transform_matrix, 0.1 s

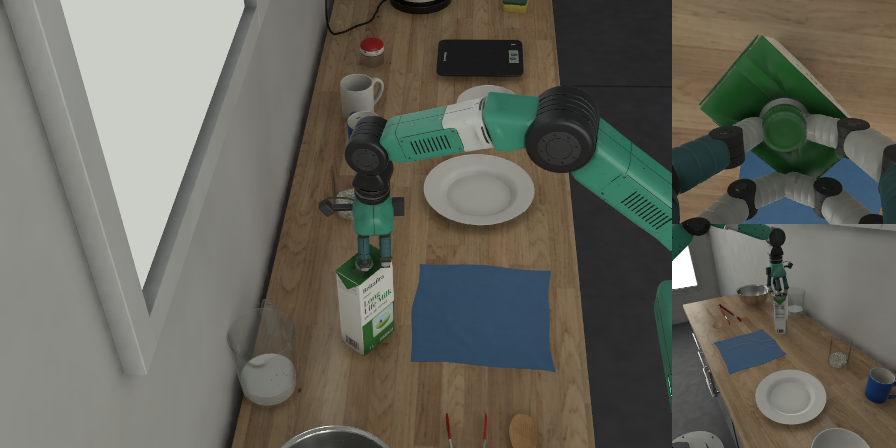R 652 -95 205, 2 0 -100, 13 -99 1, 19, tips 18 -17 145, 18 19 146, -18 5 141, -18 -5 142. Camera 500 1141 1404, 13 -74 -67, -99 -11 -6
matrix: 0.991 0.129 0.017 0.652 0.129 -0.992 -0.004 -0.095 0.016 0.006 -1.000 0.205; gripper: 0.019; thumb: 0.018 -0.017 0.145; index: 0.018 0.019 0.146; middle: -0.018 0.005 0.141; ring: -0.018 -0.005 0.142

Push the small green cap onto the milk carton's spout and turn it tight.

matrix: 0.999 -0.045 -0.001 0.650 -0.045 -0.999 -0.009 -0.091 -0.001 0.009 -1.000 0.195; gripper: 0.005; thumb: 0.018 0.011 0.131; index: 0.018 -0.021 0.122; middle: -0.018 -0.021 0.125; ring: -0.018 0.021 0.125
